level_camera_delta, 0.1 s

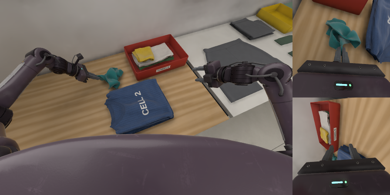R 263 477 387, -41 71 58, 41 71 -58, 50. L -314 590 455, 55 79 27, 51 -7 -86, 3. Base. Head 0 62. Camera 677, 0 88 47, 100 0 0

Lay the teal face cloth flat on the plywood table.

R500500500 L488470489504502511497 B500500500
